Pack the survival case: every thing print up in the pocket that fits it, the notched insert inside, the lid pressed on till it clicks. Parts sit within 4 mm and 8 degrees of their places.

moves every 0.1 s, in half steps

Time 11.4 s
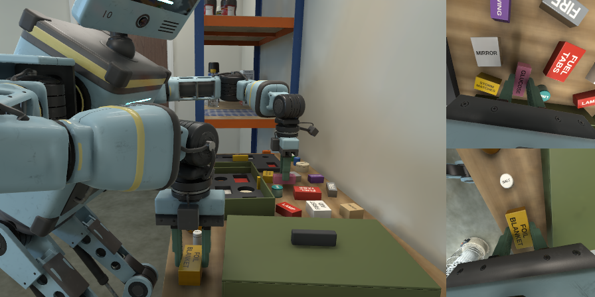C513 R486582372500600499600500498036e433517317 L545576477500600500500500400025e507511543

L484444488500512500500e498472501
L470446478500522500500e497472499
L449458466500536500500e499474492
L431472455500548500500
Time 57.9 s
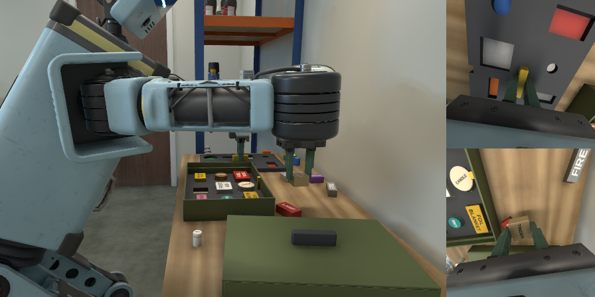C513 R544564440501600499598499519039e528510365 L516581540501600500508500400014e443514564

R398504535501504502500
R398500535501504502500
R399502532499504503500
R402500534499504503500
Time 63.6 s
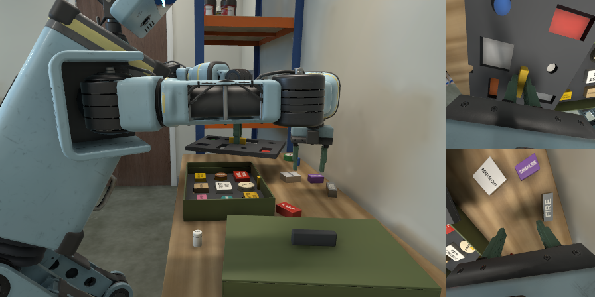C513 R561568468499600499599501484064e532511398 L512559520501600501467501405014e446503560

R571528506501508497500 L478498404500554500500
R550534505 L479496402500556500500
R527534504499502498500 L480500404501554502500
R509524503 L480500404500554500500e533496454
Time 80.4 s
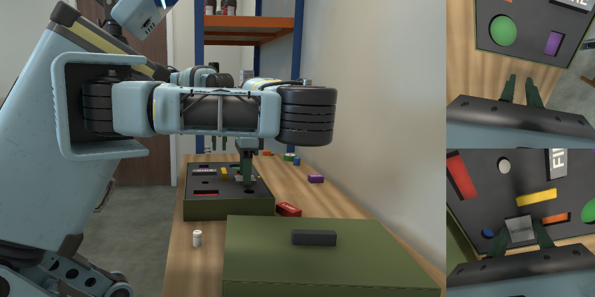C513 R515571454501600500491500600052e531515379 L496563509500600500400500493022e442508565

R500466500
R500462500
R500474500
R500486500
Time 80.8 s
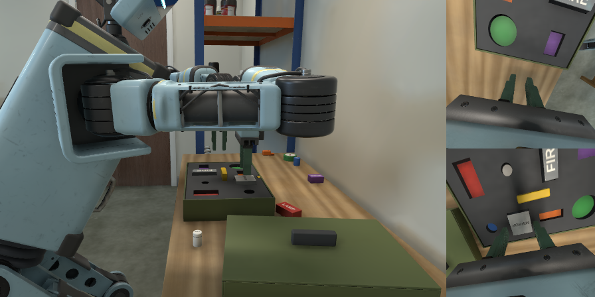C513 R515563454501600500491500600052e531511379 L495563509500600500400500493022e442507565

hold
hold
hold
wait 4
B501499495
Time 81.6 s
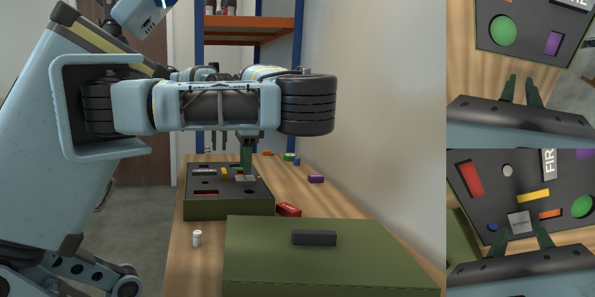C513 R515563454501600500491500600052e531511379 L495563509500600500400500493022e442507565

B504497481
B509495463
B512493449
B513491444
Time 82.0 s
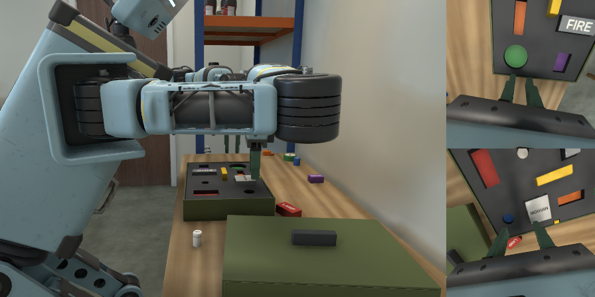C513 R521563440501600500504500600052e529511366 L508563497500600500400500506022e458507560

B512492449
B509494461
R498500501500498500500 B504497479
hold
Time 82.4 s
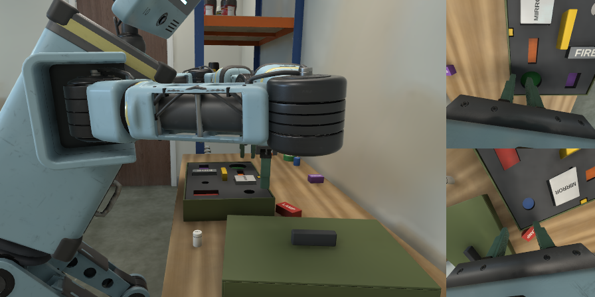C513 R525563427500600500513500599052e524511351 L518563485500600500401500516022e478507552

hold
hold
hold
hold
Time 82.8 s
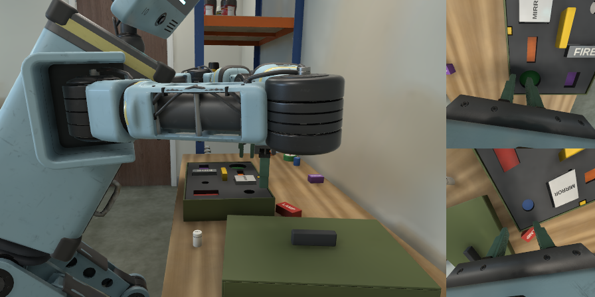C513 R524563428500600500512500599052e524511351 L517563486500600500401500515022e477507552

hold
L501500502500500500506
L502500506500496500500
L504498513500492500500
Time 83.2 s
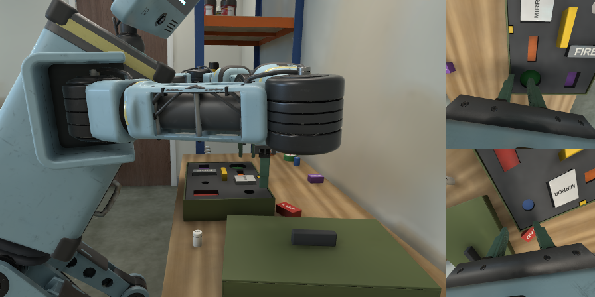C513 R524563428501600500513500599052e524511351 L517563486500600500401500513028e477507552

L511498534500480500500
L518498557500466500500
L526500580500452500500
L532500595500444500500
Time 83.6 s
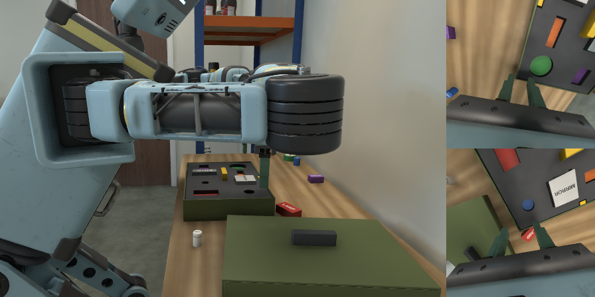C513 R524563428501600500513500599052e524511351 L521563498500600500401500489028e472508558

L534500600500442500500e465496536
L532500601500440500500
L532500601499440498500
L534500600499440498500
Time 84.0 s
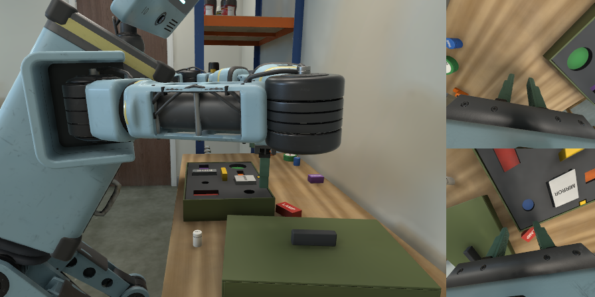C513 R524563428501600500513500599052e524511351 L528563521500600500416500446028e465508565

L535498602500440500500
L534500600500440500500
L534500600502440499500e493494504
L532502601502440499500
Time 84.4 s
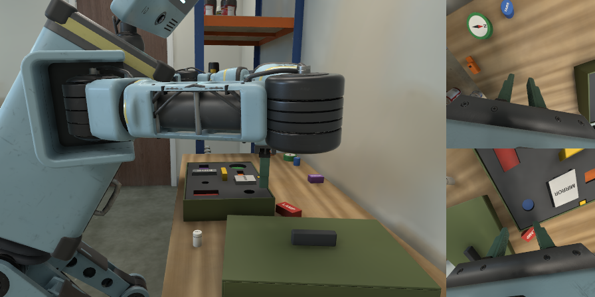C513 R524563428501600500513500599052e524511351 L536563543500600500449500414028e462509568

L535504602500440500500
L534514600500440500500
L532528595502444499500
L529544585502450499500
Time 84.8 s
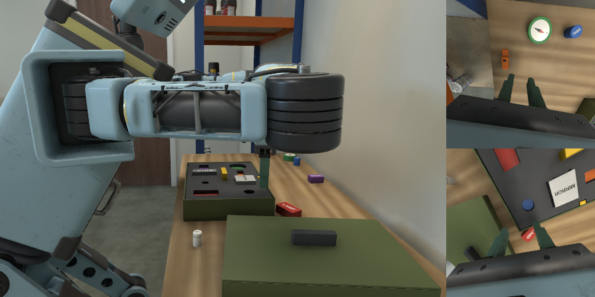C513 R524563428501600500513500599052e524511351 L543566566500600500492500400028e466511565

L523548564501462497500
L515546541501474497500
L509534520
L506518506502496499500
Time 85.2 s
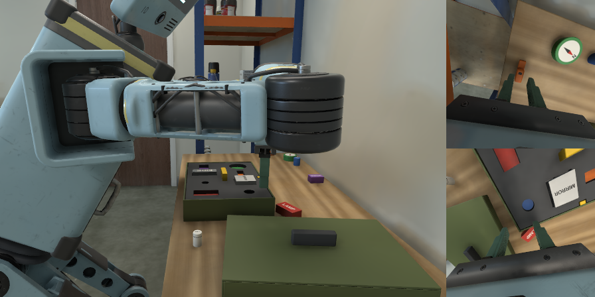C513 R524563428501600500513500599052e524511351 L547576576501600500514500401028e471516560

L503506501
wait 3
L500500500
hold
hold
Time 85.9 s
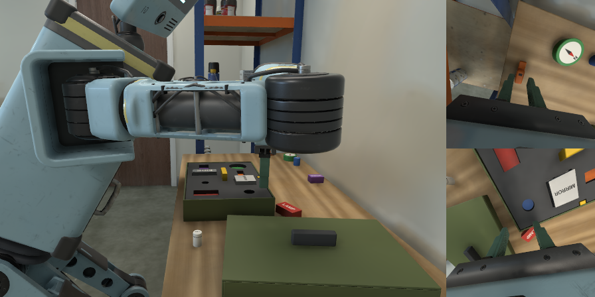C513 R524563428501600500513500599052e524511351 L547576576501600501514501401028e471516560

L498510501
L496520501498498501500
L499524503
L500522500
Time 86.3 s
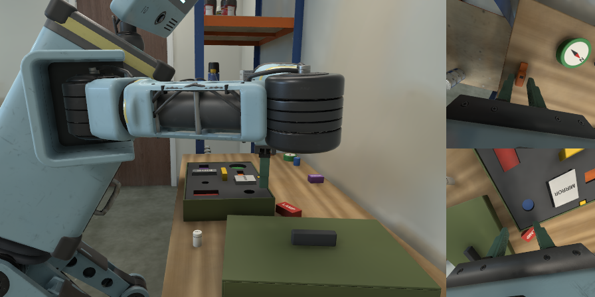C513 R524563428501600500513500599052e524511351 L546580577501600500515500401028e471518559

L499516498
L500508500
hold
hold
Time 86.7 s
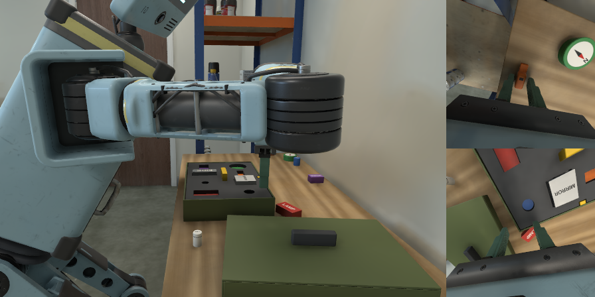C513 R524563428501600500513500599052e524511351 L546582576501600500515500401028e471519559

L500500500500500500487
hold
hold
hold
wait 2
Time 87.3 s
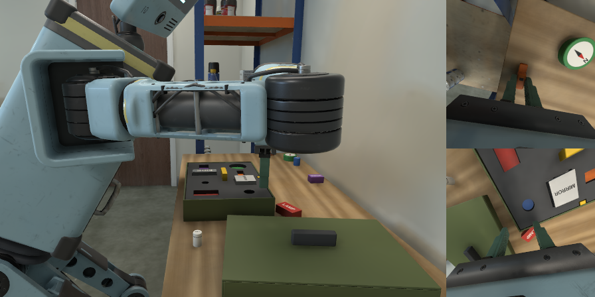C513 R524563428501600500513500599052e524511351 L546582576501600500515500401017e471519559

L500490500
L499480496500502500500
L495464485500508500500e488474516
L488450470501514502500
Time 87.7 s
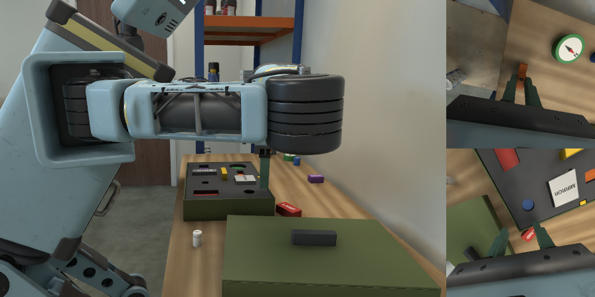C513 R524563428500600500513500599052e524511351 L545576574500600500511500401017e470516561

L479444448501524502500
L476444424500534500500
L469458411500540500500
L467470403500544500500
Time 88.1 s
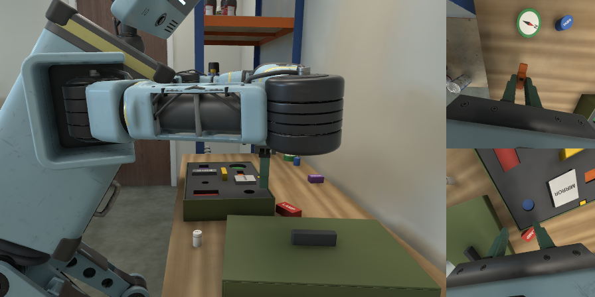C513 R524563428501600500513500599052e524511351 L540565557501600501485501401017e463511567

L466486402498546501500e487490511
L466496402498548501500e495490504
L466500400501548502500e503496497
L466500400501546502500e508500493
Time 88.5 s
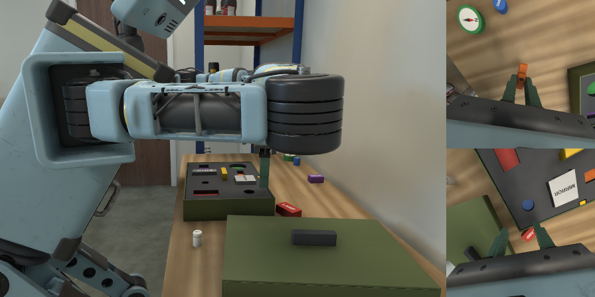C513 R524563428501600500513500599052e524511351 L532564535501600501451501413017e462509568

L468502401498546501500e511498490
L468502401498546501500
L466500402498544501500
L466502402501544502500
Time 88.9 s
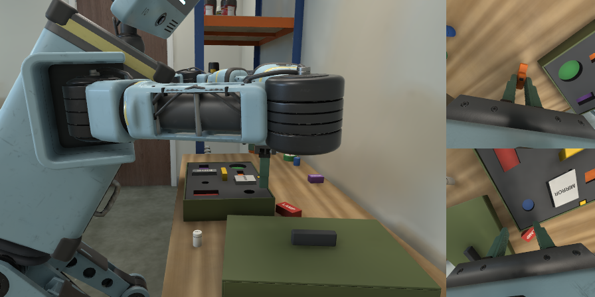C513 R524563428501600500513500599052e524511351 L525564513501600500424501435017e465509565

L466500402500546500500
L466500402498546501500e531494467
L466500402498546501500e535492459
L467500403500544500500e539496452
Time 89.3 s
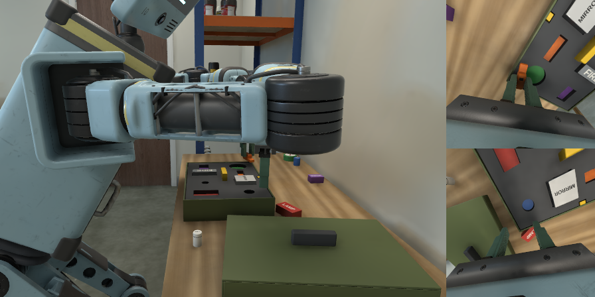C513 R524563428501600500513500599052e524511351 L517564491501600500406501466017e473508557

L471500409500542500500e539500450
L474500418501538502500e535500451
L479506440500528500500e525500460
L485512461500518500500
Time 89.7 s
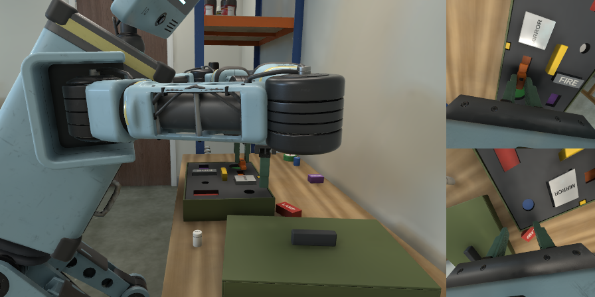C513 R524563428501600500513500599052e524511351 L513564476501600500401501489017e481507547

L494516481
L500514494498502501500
L500508500
hold
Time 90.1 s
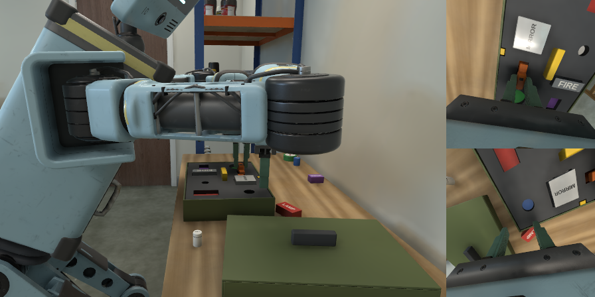C513 R524563428501600500513500599052e524511351 L512567474500600500400500493017e482509545

L500500500
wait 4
L500502500
L502504499
L502508499
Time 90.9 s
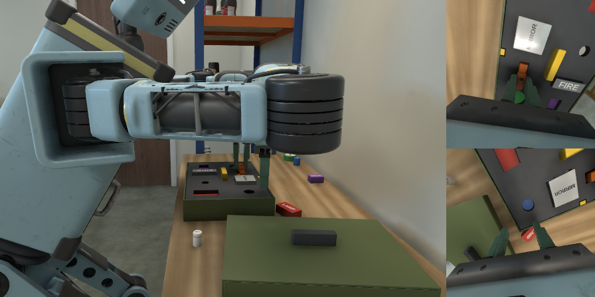C513 R524563428501600500513500599052e524511351 L512568474500600500400500493017e482509545

L500512500
L500514500
L500514500
L500510500
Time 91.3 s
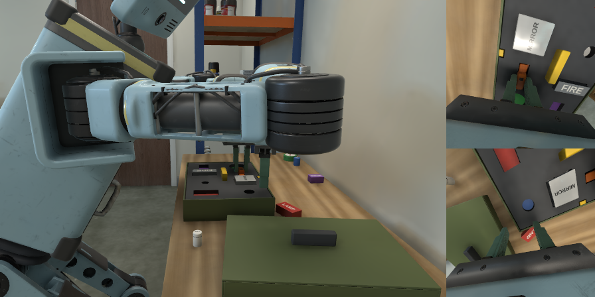C513 R524563428501600500513500599052e524511351 L512571474500600500400500493017e482511545

L500506500
hold
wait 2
L500502500502500499504
hold
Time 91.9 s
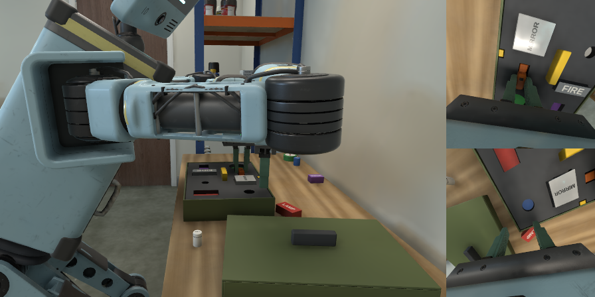C513 R524563428501600500513500599052e524511351 L512571474501600500400501493017e482511545

hold
hold
L500496500
L500490500
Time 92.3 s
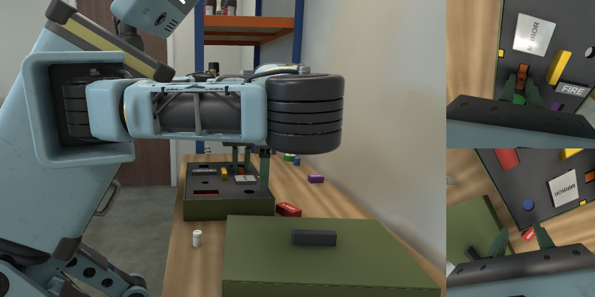C513 R524563428501600500513500599052e524511351 L512571474501600500400501493021e482511545

L500478500
L500464500500502500500
L500462500
L500472500
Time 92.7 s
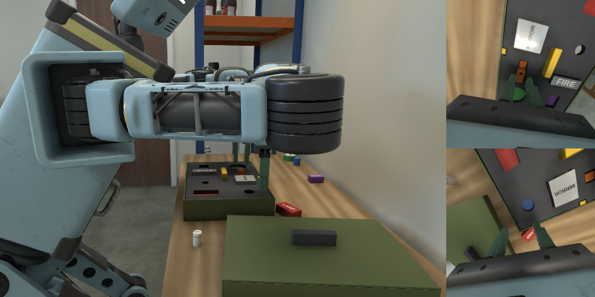C513 R524563428501600500513500599052e524511351 L512565474501600500400501494021e482508545

L500486500
hold
hold
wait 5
B499502496
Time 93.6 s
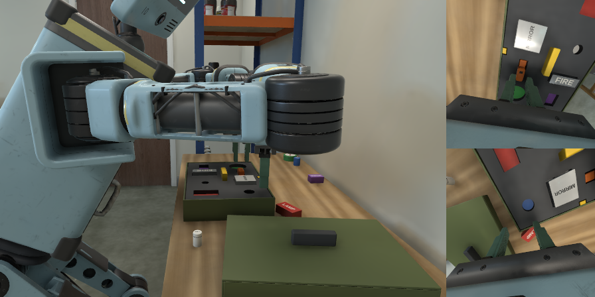C513 R524563428501600500513500599052e524511351 L512563473501600500400501494021e482507545

B497506485
L498500501 B495513469
B492520454
B491525443
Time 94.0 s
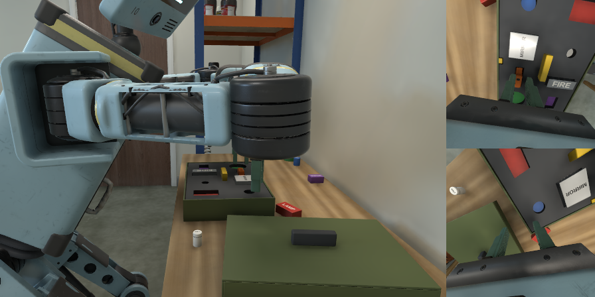C513 R518563421500600500523500597052e512511346 L511563468501600500400501505021e487507543

B490528436
B489530432
B489529433
B491526440
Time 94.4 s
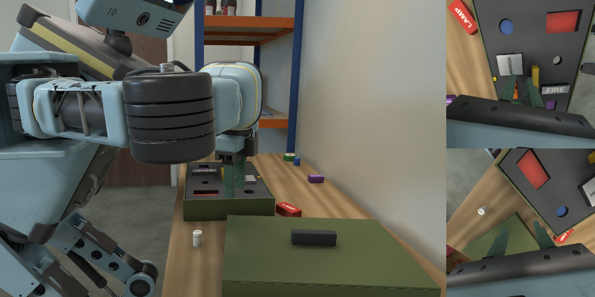C513 R504563411501600500543500590052e484511338 L507563458501600500403501525021e499507536

B492522449
B494516462
B496509477
hold
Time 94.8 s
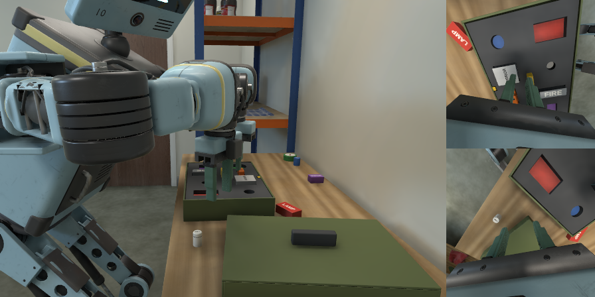C513 R497563407501600499552500586052e466511336 L505563454501600500406501534021e506507531

hold
hold
hold
hold
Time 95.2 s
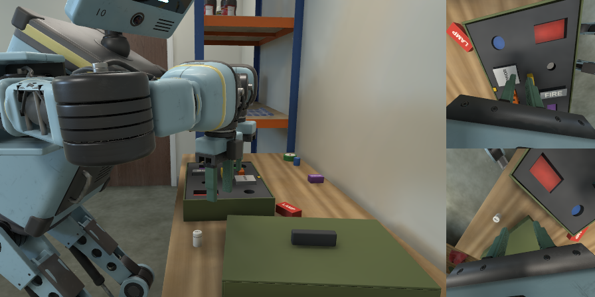C513 R498563407500600500551500586052e466511336 L505563453501600500406501534021e506507531

hold
hold
R494500494500502500477 L504500505500498500514
R487502485500506500500 L508498512500496500500
R471516467500512500500 L522498529500488500500
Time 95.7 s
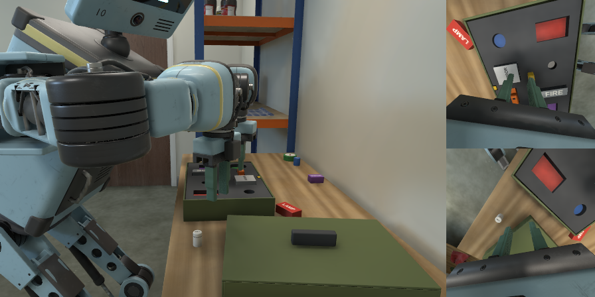C513 R496563405500600499553500585029e465511335 L506563455501600500406501533036e506507532

R458530453500516500500 L537498549500480500500
R457542451500516500500 L551500568500472500500
R464546461500514500500 L561500579500468500500
R478536478 L565500586500466500500e479498572
